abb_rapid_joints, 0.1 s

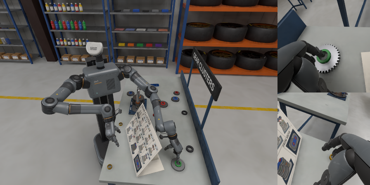R joints 77 61 -88 127 41 -76 134, 554 -54 1004, 13 34 -93, 84 -53 -8, 63, tips 16 -8 123, 28 100 125, 6 44 75, -13 40 66. L joints 61 37 -59 51 55 -55 52, 773 266 894, -9 -17 -98, -93 -34 14, 70, tips 17 13 122, 29 -104 124, 6 -44 74, -13 -40 66. Torso joints 690. Base. Camera 1229 -217 1881, -73 35 -58, 44 90 0
T_ROB_R: MoveAbsJ [76.9,60.5,-87.6,127.1,41.2,-75.6,134.2], vmax, fine, tool0;
T_ROB_R: g_MoveTo 63.1;
T_ROB_R: Set_thumb [16.4,-7.9,123.1];
T_ROB_R: Set_index [28.4,99.8,125.2];
T_ROB_R: Set_middle [5.6,43.7,74.7];
T_ROB_R: Set_ring [-13.1,39.9,66.4];
T_ROB_L: MoveAbsJ [60.7,37.0,-59.0,50.7,54.6,-55.1,52.4], vmax, fine, tool0;
T_ROB_L: g_MoveTo 70.1;
T_ROB_L: Set_thumb [16.9,12.6,121.7];
T_ROB_L: Set_index [28.8,-103.9,124.2];
T_ROB_L: Set_middle [5.6,-44.0,74.4];
T_ROB_L: Set_ring [-13.1,-40.1,66.2];
Set_torso [689.9];
Set_base [0.0,0.0,0.0];

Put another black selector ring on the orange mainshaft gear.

T_ROB_R: MoveAbsJ [76.9,60.5,-87.6,127.1,41.2,-75.5,134.1], vmax, fine, tool0;
T_ROB_R: g_MoveTo 62.9;
T_ROB_R: Set_thumb [16.5,-8.0,123.1];
T_ROB_R: Set_index [28.2,99.7,125.2];
T_ROB_R: Set_middle [5.6,43.9,74.4];
T_ROB_R: Set_ring [-13.3,40.0,65.7];
T_ROB_L: MoveAbsJ [60.6,35.0,-59.5,47.5,54.3,-53.2,51.7], vmax, fine, tool0;
T_ROB_L: Set_thumb [17.1,13.5,121.7];
T_ROB_L: Set_index [29.0,-105.6,123.4];
T_ROB_L: Set_middle [5.6,-44.0,74.6];
T_ROB_L: Set_ring [-13.4,-39.9,66.0];
Set_base [0.3,0.0,0.0];
